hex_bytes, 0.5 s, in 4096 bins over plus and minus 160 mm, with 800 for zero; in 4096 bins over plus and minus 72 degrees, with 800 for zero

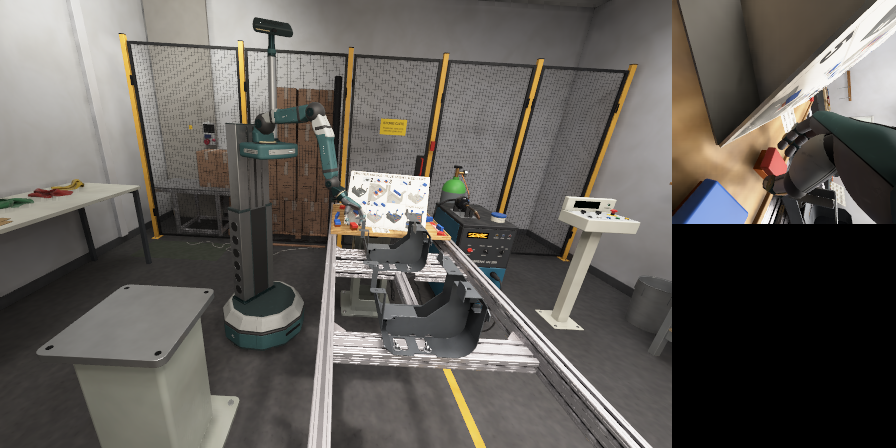R 119 472 1354, 6 84 -54, 100 0 10, 42, tips 15 18 125, 21 75 125, 4 75 125. Base. Camera 517, 2 34 94, 100 -5 0

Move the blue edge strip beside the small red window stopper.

60F8015018008008008F3800800800800800800800800800800800800
